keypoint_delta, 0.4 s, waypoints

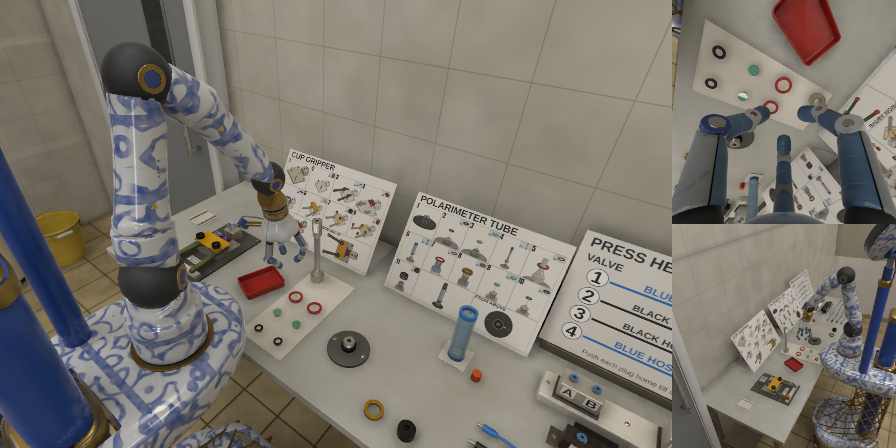R -115 653 792, 9 99 13, 60 -16 79, 37, tips 0 -27 147, 23 13 146, -23 13 146. Base. Camera 1631, 1 57 82, 100 -2 0

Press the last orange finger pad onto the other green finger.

R614501428522497487503501489t500501499i500500500m500500500 B500500500
